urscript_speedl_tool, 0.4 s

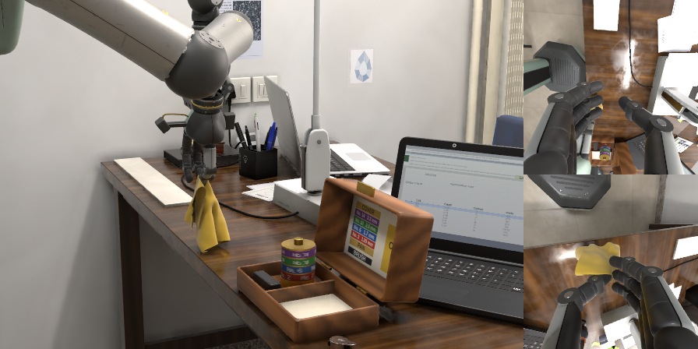R -120 382 1527, -10 96 26, -37 -28 89, 0, tips 0 -8 144, 23 7 146, 0 9 147, -23 7 146. L -119 274 1709, 0 100 0, 92 0 38, 22, tips 0 21 145, 23 -19 147, 0 -19 146, -23 -19 146. Base. Camera 529, 0 24 97, 100 0 0

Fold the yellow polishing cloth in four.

speedl(in_tool([0.001, -0.058, -0.031, 0.28, -0.31, -0.05]), a=5) # right
rq_move(254) # right
set_thumb([0.000, 0.000, 0.000]) # right
set_index([0.000, 0.000, 0.000]) # right
set_middle([0.000, 0.000, 0.000]) # right
set_ring([0.000, 0.000, 0.000]) # right
speedl(in_tool([0.000, 0.000, 0.000, 0.00, 0.00, 0.00]), a=5) # left
rq_move(210) # left
set_thumb([0.000, 0.000, 0.000]) # left
set_index([0.000, 0.000, 0.000]) # left
set_middle([0.000, 0.000, 0.000]) # left
set_ring([0.000, 0.000, 0.000]) # left
set_base([0.000, 0.000, 0.000])
